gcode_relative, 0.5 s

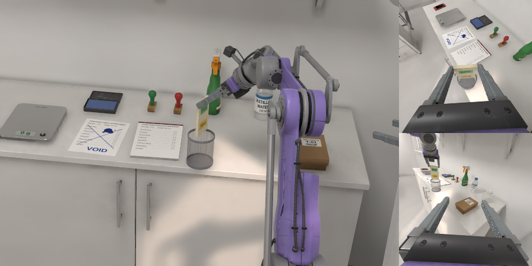R 487 -83 233, 67 72 -19, 73 -68 6, 80. L 599 409 217, 31 66 -68, 91 -42 1, 59. Camera -1095 336 1088, 86 5 -50, 8 -100 5

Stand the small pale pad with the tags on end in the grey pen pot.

T2 G91 G1 X-0.3 Y-0.6 Z-66.1 A0.0 B0.0 C0.0 S49.0
